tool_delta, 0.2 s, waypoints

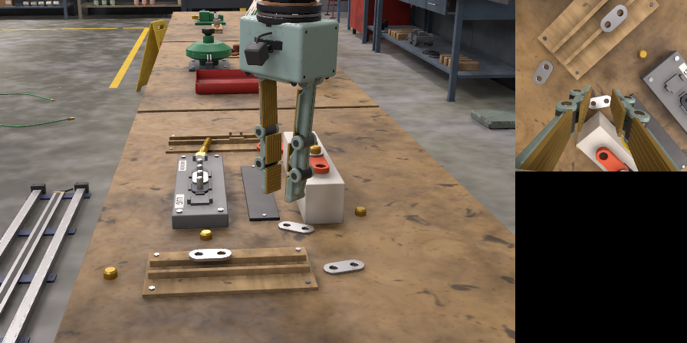R 38 349 929, -2 100 1, -71 -2 71, 36. Camera 1303, 0 34 94, 100 0 0

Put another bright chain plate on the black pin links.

R507435503503499529500
